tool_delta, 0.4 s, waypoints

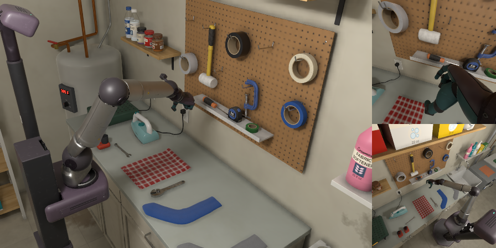R -7 763 1503, -17 89 43, 86 -9 51, 42, tips 15 7 120, 15 84 118, 6 44 75, -10 40 66, -21 39 60. Camera 1183, 1 50 87, 100 -2 0

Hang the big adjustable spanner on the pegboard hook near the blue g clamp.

R456456535530512551482t501512486i502489489m500500501r500500499l500500500
